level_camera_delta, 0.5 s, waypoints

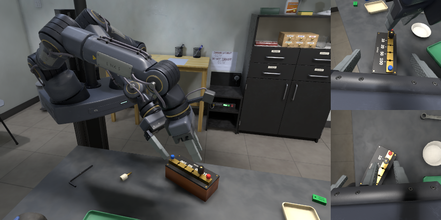R 86 353 475, 42 91 -7, -17 0 -99, 34. L 40 381 545, 61 57 -54, -66 0 -75, 110. Camera 1272, 0 43 90, 100 0 0

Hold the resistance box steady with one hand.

R509531497 L522543480500501500484
